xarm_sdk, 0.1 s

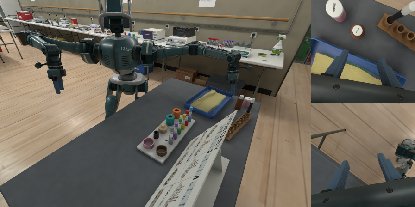R 427 -243 913, 18 0 -98, -92 -35 -17, 60. L 239 779 873, 11 24 -96, 91 -41 0, 61. Base. Camera 1152 364 1333, -84 -7 -55, -9 100 1
right.set_servo_cartesian([427.4, -243.1, 913.4, -170.4, -3.3, -69.8])
right.set_gripper_position(465)
left.set_servo_cartesian([239.1, 779.3, 873.0, 180.0, -15.3, 65.7])
left.set_gripper_position(471)
base.move(0.0, 0.0, 0.0)

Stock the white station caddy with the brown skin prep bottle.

right.set_servo_cartesian([427.5, -243.1, 913.4, -170.4, -3.4, -69.8])
left.set_servo_cartesian([237.6, 800.1, 868.0, 180.3, -15.8, 66.1])
base.move(-0.1, 0.0, 0.0)
